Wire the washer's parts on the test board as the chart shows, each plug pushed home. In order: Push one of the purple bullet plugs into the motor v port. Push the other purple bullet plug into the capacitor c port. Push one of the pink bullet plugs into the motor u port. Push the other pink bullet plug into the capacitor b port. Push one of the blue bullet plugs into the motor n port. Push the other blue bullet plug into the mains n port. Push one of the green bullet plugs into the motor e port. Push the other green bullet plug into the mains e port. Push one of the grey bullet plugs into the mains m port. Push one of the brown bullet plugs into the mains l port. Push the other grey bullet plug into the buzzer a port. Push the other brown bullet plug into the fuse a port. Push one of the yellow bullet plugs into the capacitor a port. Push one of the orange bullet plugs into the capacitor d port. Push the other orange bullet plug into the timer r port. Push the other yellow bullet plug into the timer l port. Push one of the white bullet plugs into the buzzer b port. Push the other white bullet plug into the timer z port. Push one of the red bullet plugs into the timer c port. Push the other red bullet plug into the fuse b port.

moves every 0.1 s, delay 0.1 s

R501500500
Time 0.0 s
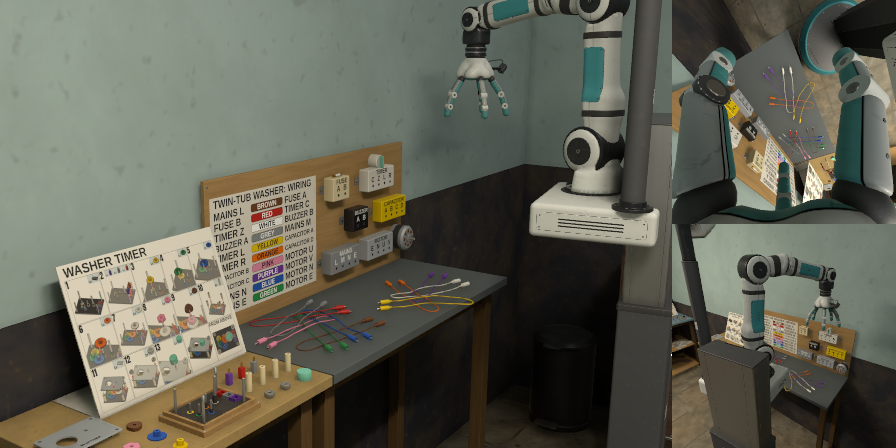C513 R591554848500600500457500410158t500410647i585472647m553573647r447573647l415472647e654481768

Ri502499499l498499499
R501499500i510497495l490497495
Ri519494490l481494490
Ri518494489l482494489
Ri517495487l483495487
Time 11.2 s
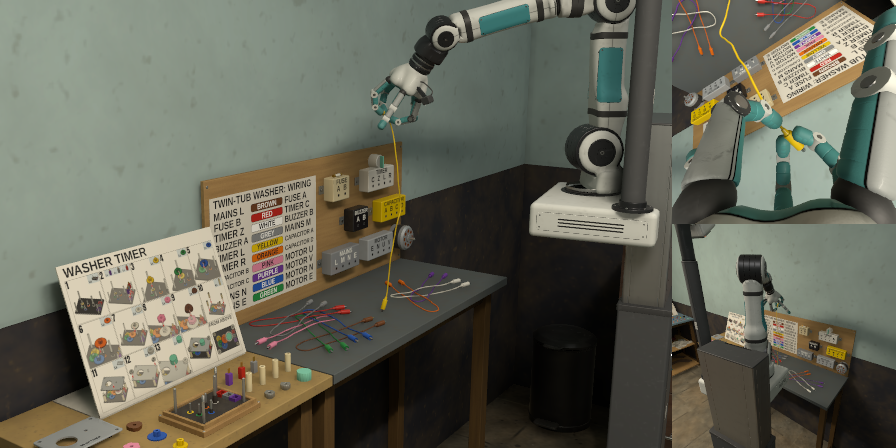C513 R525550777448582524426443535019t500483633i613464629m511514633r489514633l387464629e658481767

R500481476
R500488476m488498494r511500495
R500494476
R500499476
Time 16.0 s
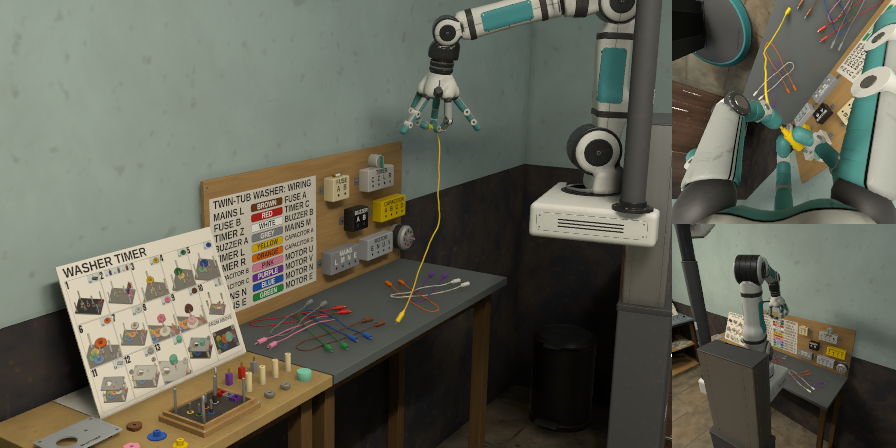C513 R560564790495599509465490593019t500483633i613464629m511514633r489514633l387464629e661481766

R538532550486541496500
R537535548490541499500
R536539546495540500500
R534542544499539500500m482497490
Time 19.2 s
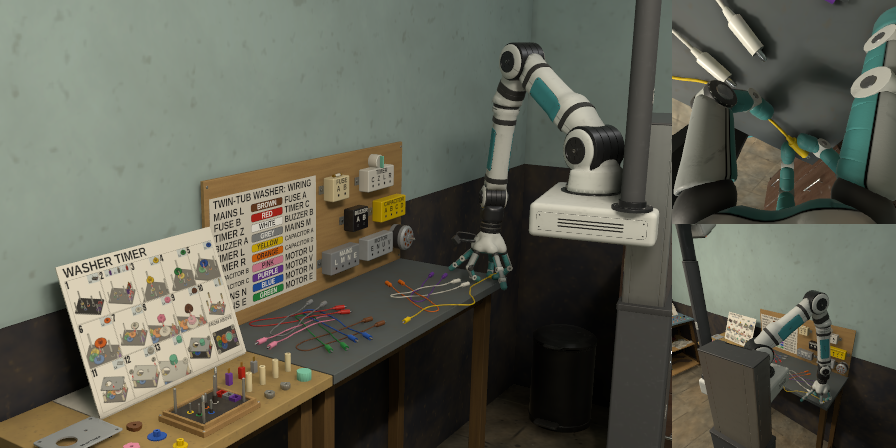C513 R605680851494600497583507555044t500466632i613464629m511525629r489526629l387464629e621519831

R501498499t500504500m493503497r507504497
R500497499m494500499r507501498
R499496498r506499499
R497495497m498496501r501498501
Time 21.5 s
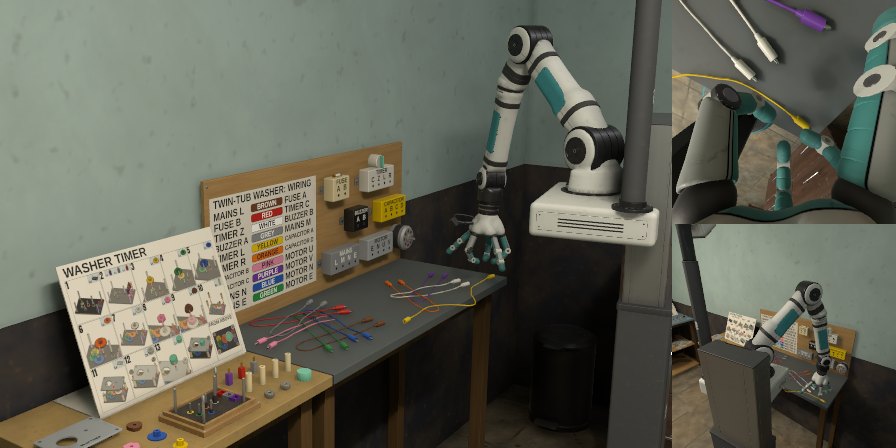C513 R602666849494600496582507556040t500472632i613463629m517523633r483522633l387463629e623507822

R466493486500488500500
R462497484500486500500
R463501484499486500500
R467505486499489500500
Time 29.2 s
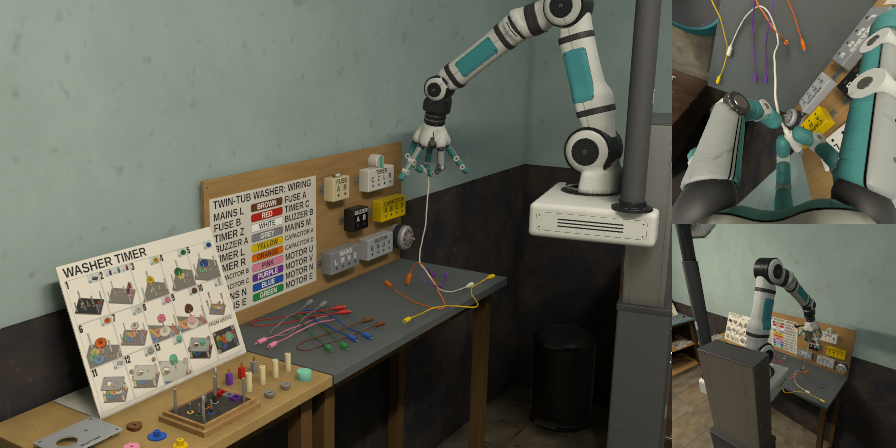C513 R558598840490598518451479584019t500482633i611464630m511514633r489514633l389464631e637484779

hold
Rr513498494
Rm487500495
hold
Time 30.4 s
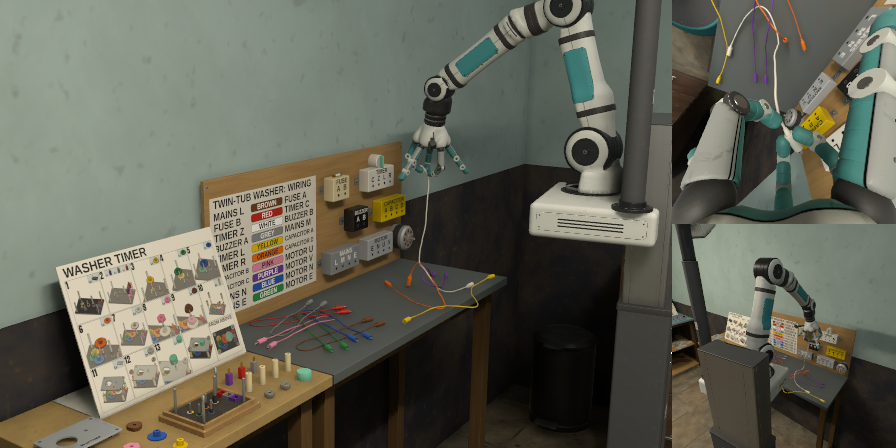C513 R558598840490598518451479584019t500482633i611464630m511514633r489514633l389464631e637484779

hold
Rm485500494
Rr515498493
hold
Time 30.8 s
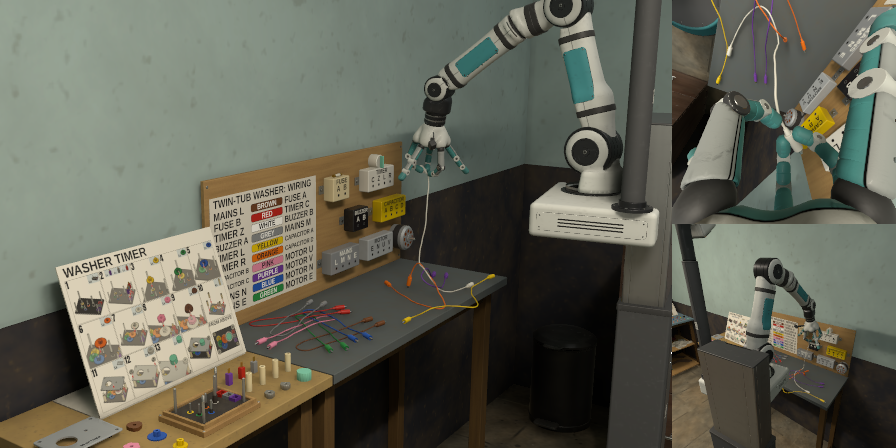C513 R558598840490598518451479584019t500482633i611464630m511514633r489514633l389464630e637484779

Rm485500493
hold
hold
Rr515497492
Rm484500492
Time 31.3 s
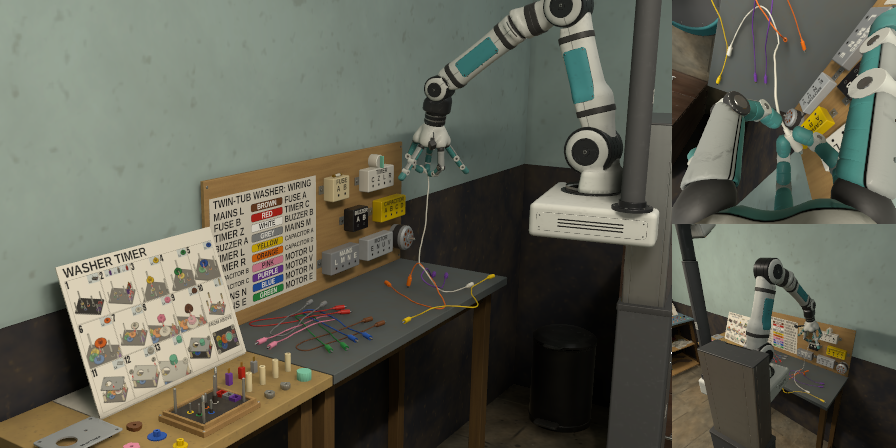C513 R558598840490598518451479584020t500482633i611464630m511514633r489514633l389464630e637484779

hold
hold
R501503500499503500500r516497492
R501508500498508499500
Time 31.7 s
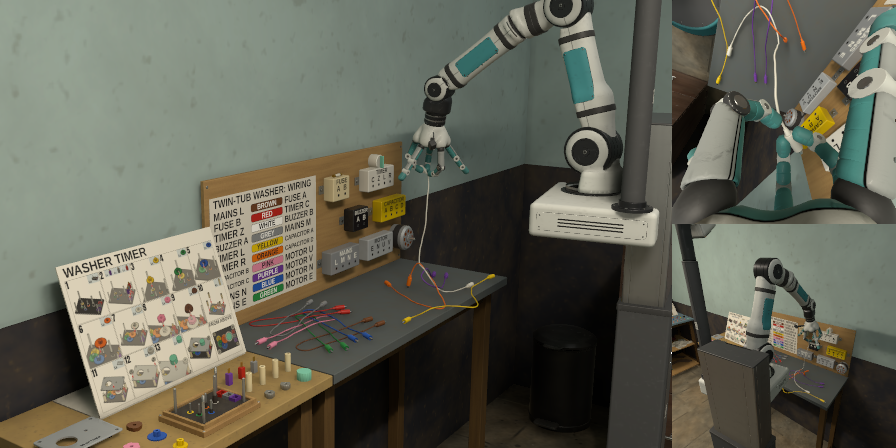C513 R558598840490598518451479585019t500482633i611464630m511514633r489514633l389464630e636484780

R502516501497513499500
R503523502496518499500
R507531503495524499500m483499492
R512537504494528499500
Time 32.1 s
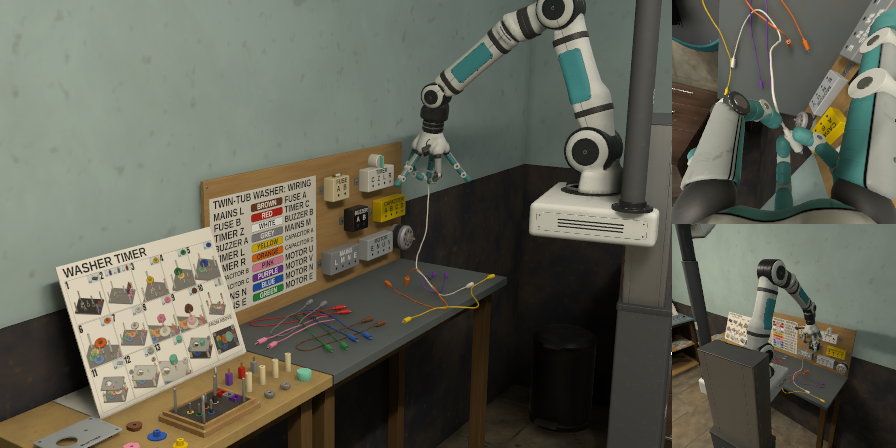C513 R559605841494599515467484593019t500482633i611464630m511514633r489514633l389464630e632486783

R518542506493530499500r516497492
R522545507493531500500r516497491
R526548508493531501500m483499491r517497491
R528549508494531502500
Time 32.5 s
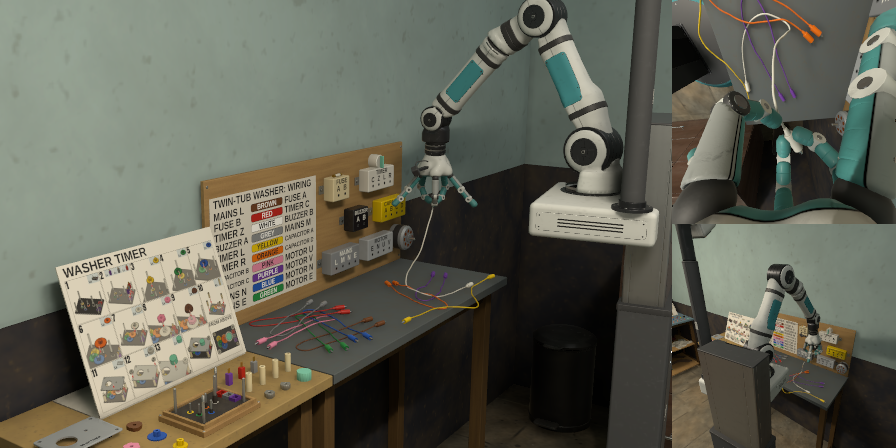C513 R566623843501600506511494599019t500482633i611464630m511514633r489514633l388464630e623491792

R529550508495529503500
R529550508495525503500
R526549508496520503500m482499491
R524547506497516502500t500501500
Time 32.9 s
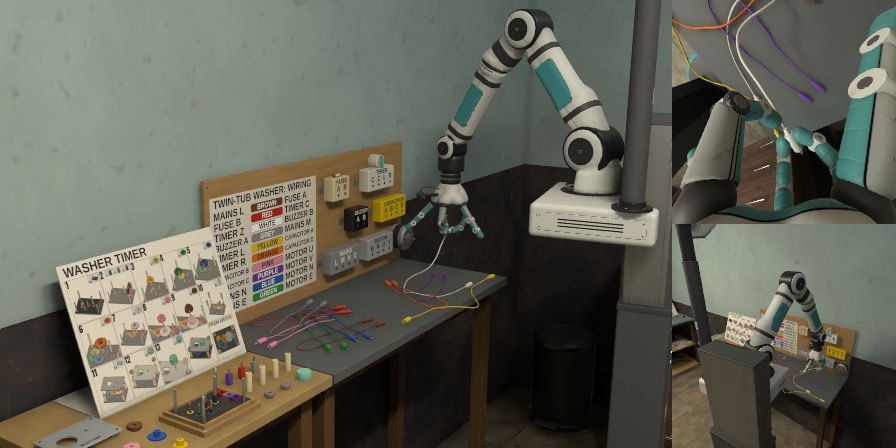C513 R579648847498600496555504583019t500482633i611464630m511514633r489514633l388464630e617501810

R520543505499509501500
R515538504500504501500r517497491
R509532502
R505526500
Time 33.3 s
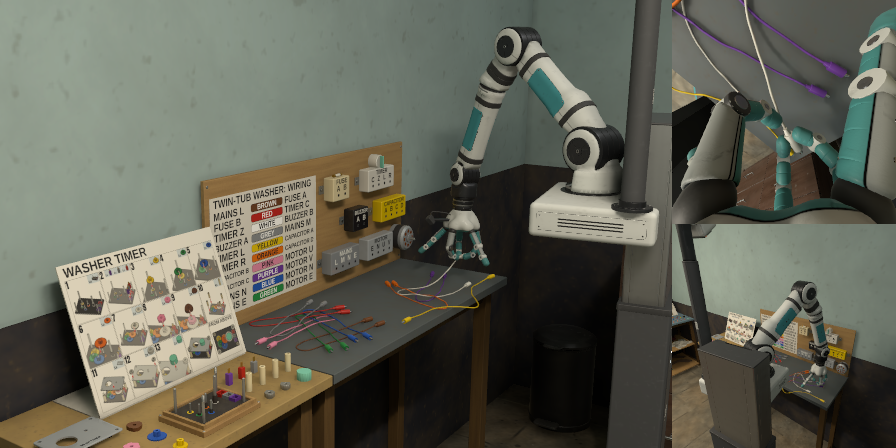C513 R586667849496600494565507575019t500483633i611464630m511514633r489514633l388464630e614512821

R502519499t500500499
R501513499r518497490
R501511500m481498490
R500512500
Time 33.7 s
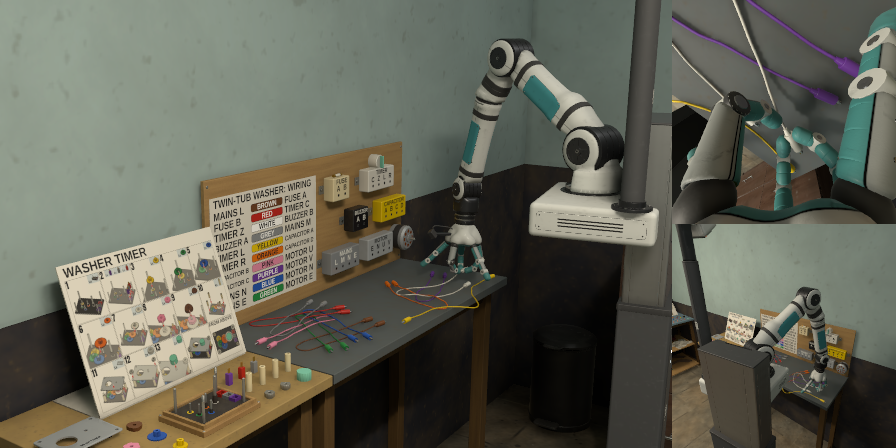C513 R587674849496600494565507575019t500483633i611464630m511514633r489514633l388464630e612516824

R500511500
R501509499
R501505499
R501502500t500498500m482500491r517498491
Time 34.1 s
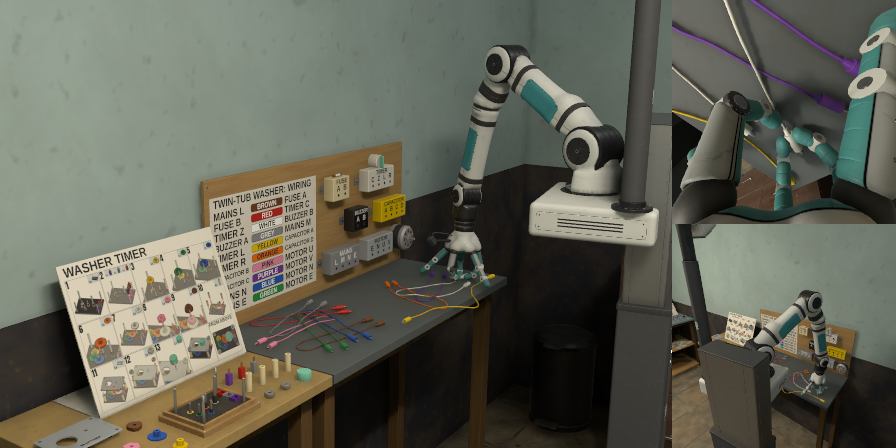C513 R587679849496600494565507576019t500483632i611464630m511514633r489514633l388464630e610520826

Rt500494500m485503491r515502491
R501500500t500490500m487507491r512506492
Rt500486500m490511492r509510493
Rt500489500m492511493r507510494
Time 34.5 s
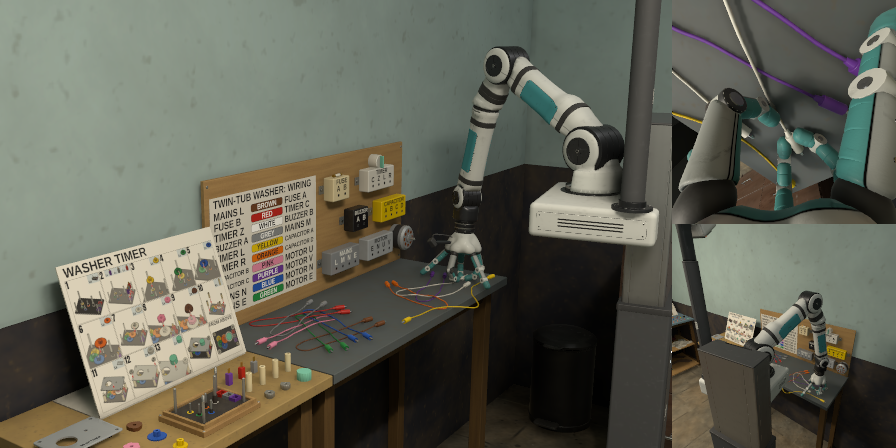C513 R587680849496600495565507576030t500475632i611464630m511519631r489519631l388464630e610521826

Rt500496501m493509495r506508496
Rm494506497r507506497
R500498499t500502500m495503498r506503498
R500496499m495501499r505501499
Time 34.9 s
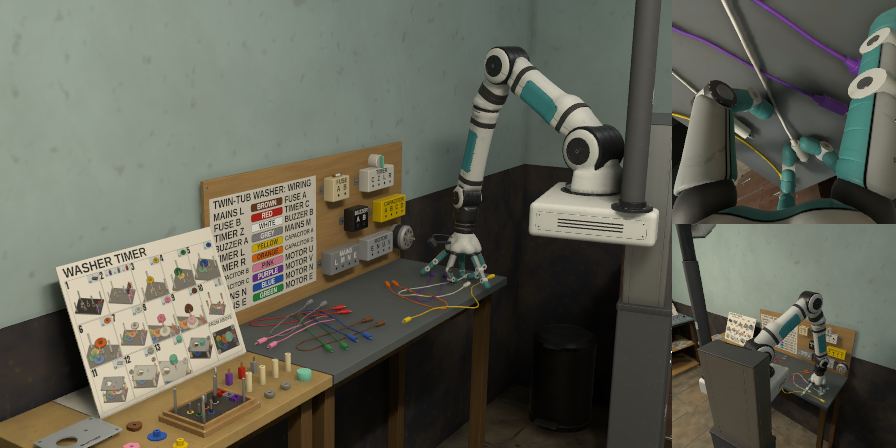C513 R587680849496600495565507576047t500468633i611464630m512529629r489529629l388464630e610521826

R501492499m495500500r504499500
R501488500m501498502r498496502l499500499
R501485500t500503500m505496502r497492502
R501482499t500501500i501500499m505494501r495495501
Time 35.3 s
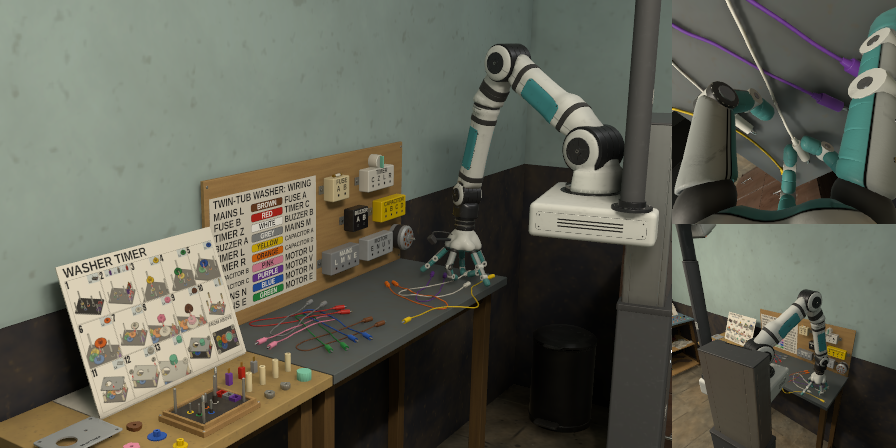C513 R587677849495600495565507575048t500469632i611464630m513530630r488530630l389464630e611519825

R501477499t500502499i498501501m502494500r497496500l501500501
R501474500t500505497i495502505m498493498r501495498l505501504
R501483499t500502500i503499497m501500501r499500501l497499497
Rm500499502r500499502l496499496
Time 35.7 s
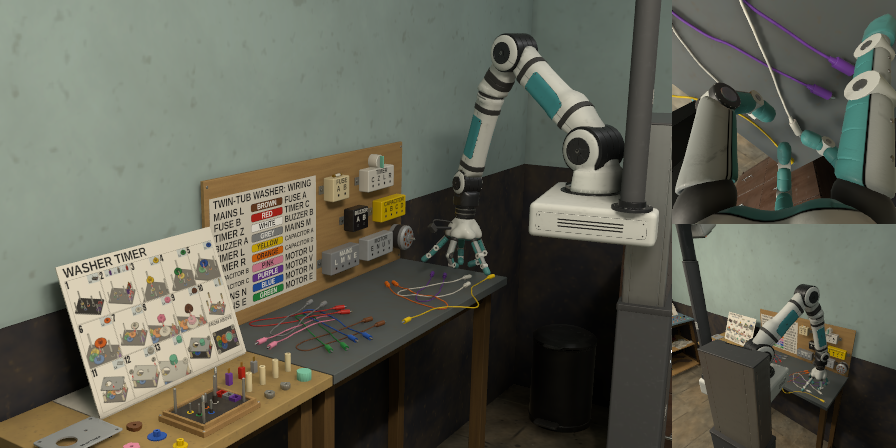C513 R587668849495600495565507576040t500472631i608465634m516523631r484523631l391464633e614512820

R500499500t500500501i505498496m500500501r499500501l496499497
Rt500499501i502499498m500500501r500500501l498500498
hold
Rl499500499
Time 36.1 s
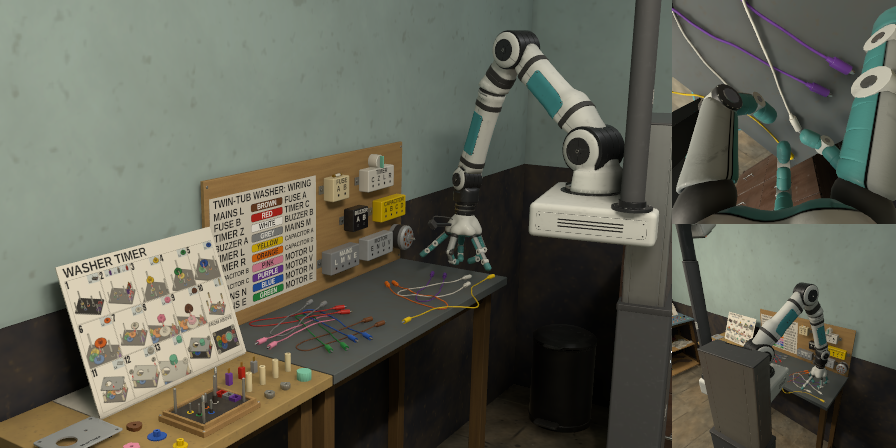C513 R587667849496600495565507576039t500473632i612464630m517522632r484522633l389464631e614511820

Ri502499498l498499498
B500503500
Rl497499497 B501510500
Ri501500499l497499497 B501521500
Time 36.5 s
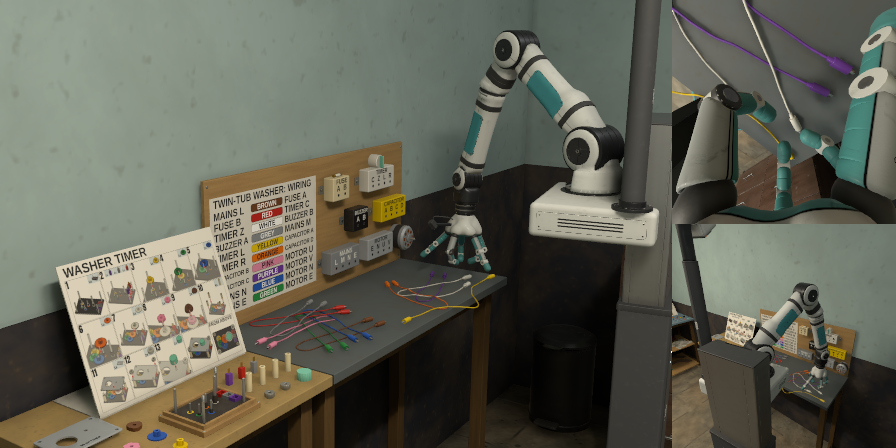C513 R586667848495600494565507576040t500472633i613463629m517523633r484523633l389464631e613511818

B501533500
B502543500
B503551500
B503558500
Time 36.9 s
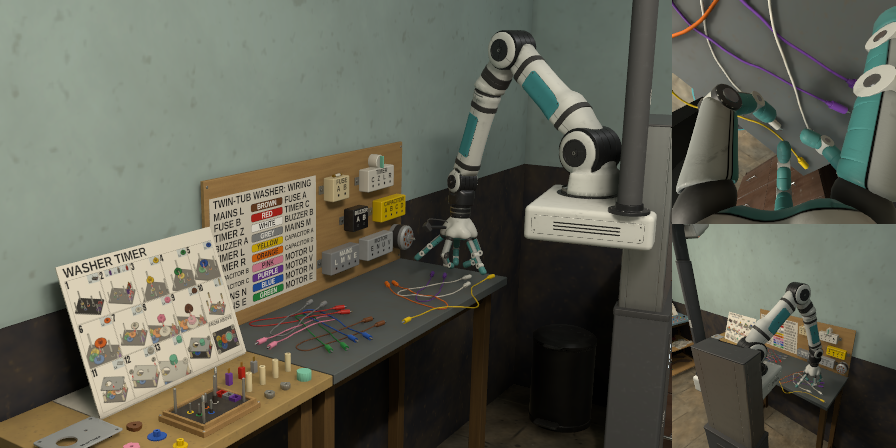C513 R580667837495600494565507575040t500472633i613463629m517523633r484523633l389464631e608511808

B503563500
B503565500
B503565501
B503564501
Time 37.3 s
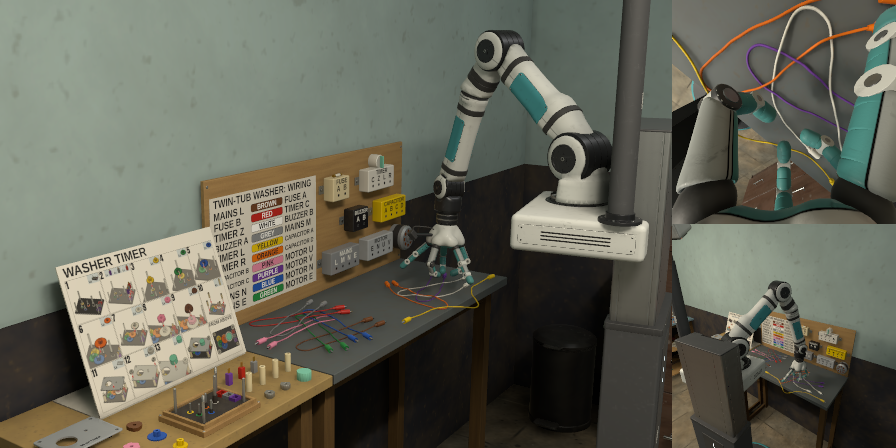C513 R566667810496600495565507576040t500472633i613463629m517523633r484523633l389464631e592511778

B503561500
B503555500
B502547500
B502538500
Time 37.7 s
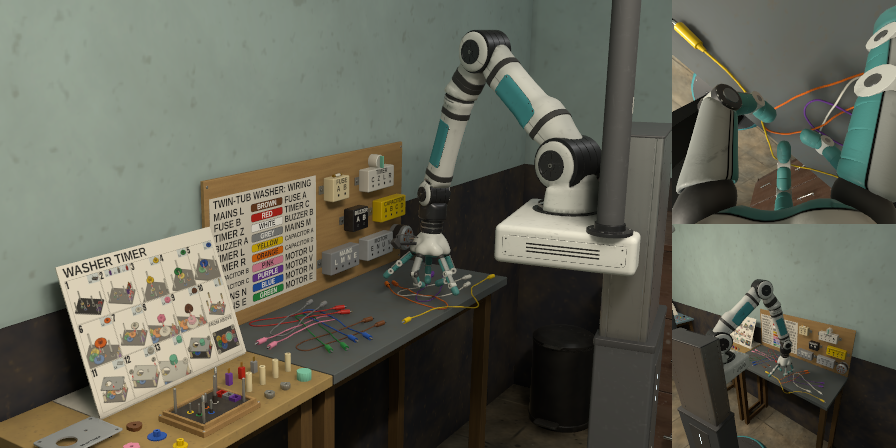C513 R553666787496600495565507576040t500472633i613463629m517523633r484523633l389464631e580511756

B502529500
B501518500
hold
hold
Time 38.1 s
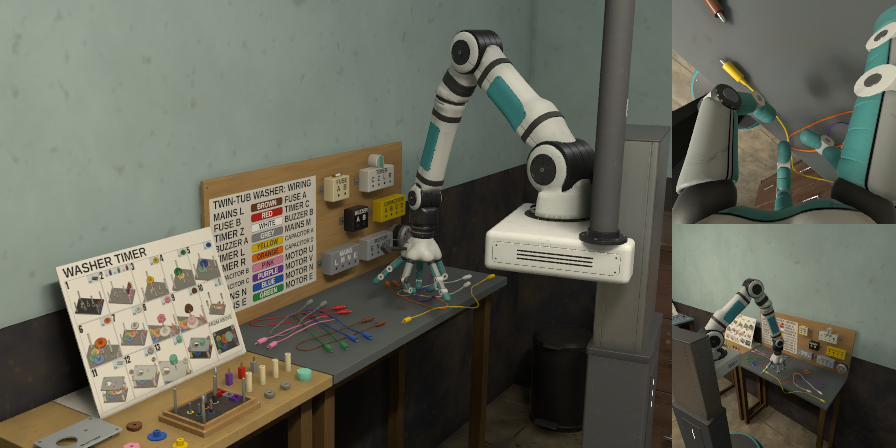C513 R548667778496600495565507576040t500472633i613463629m517523633r484523633l389464631e576511749

hold
hold
hold
hold
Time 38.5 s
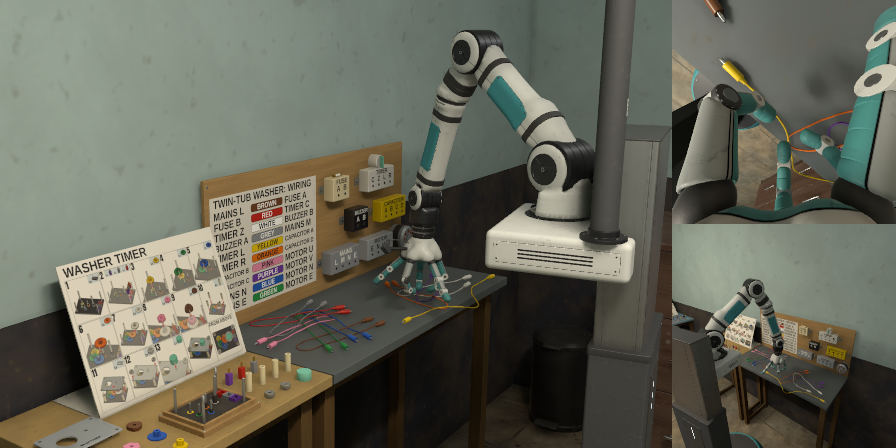C513 R549667778495600494565507576040t500472633i613463629m517523633r484523633l389464631e577511749

hold
hold
R505496512501499500500
R510493525501498499500
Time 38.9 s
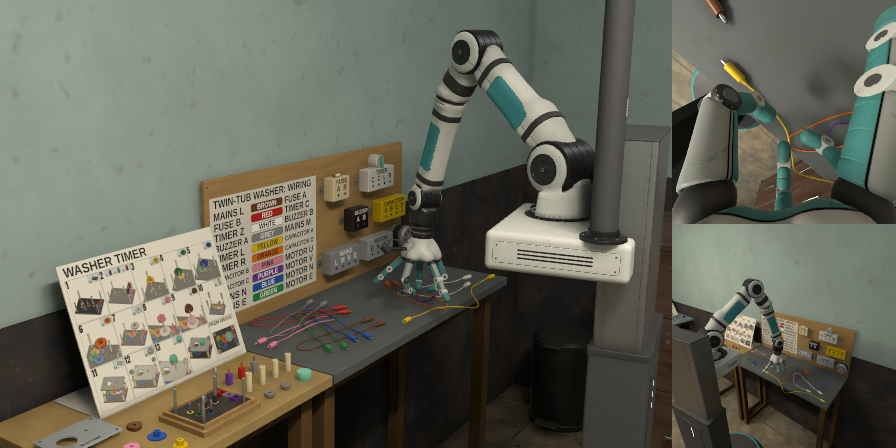C513 R549666779496600495565507576040t500472633i613463629m517523633r484523633l389464631e577511750

R514494537501498499500
R516497544502497499500
R517500548502497499500
R517502549502497498500
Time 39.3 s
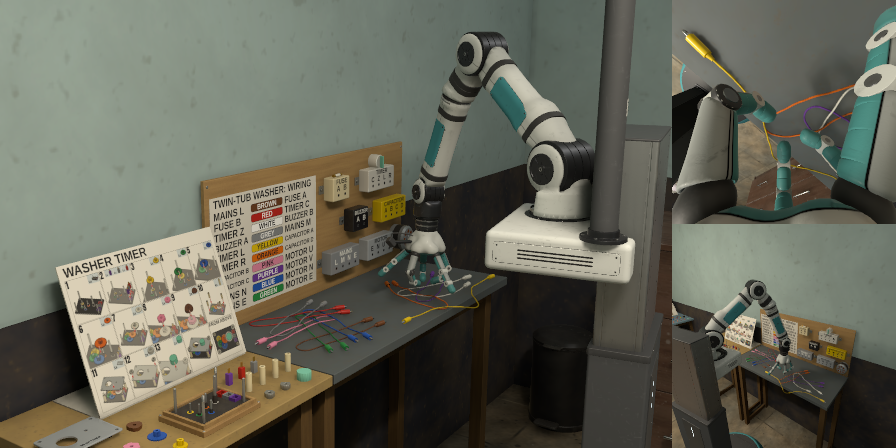C513 R554665793497600496562505578040t500472633i613463629m517523633r484523633l389464631e581512754

R517504547502497498500
R516506544502496499500
R514510537502497499500
R511514528501498498500
